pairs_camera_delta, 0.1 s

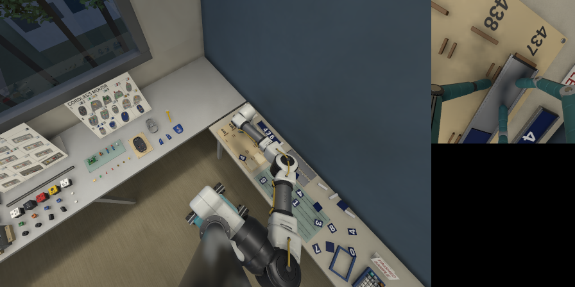R 223 -100 1247, 16 25 95, 79 -62 3, 45, tips 0 -28 200, 25 15 199, -25 15 200. Base. Camera 1145, 0 -36 -93

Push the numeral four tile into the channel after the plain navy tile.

position x=-1 y=+2 z=-1 rotation rx=-0.1 ry=+0.0 rz=-0.2 grip=+7 thumb thumb_x=+0 thumb_y=-9 thumb_z=+2 index index_x=+1 index_y=+0 index_z=+0 middle middle_x=+0 middle_y=+0 middle_z=+0 | base forward=+0 left=+0 turn_left=+0.0
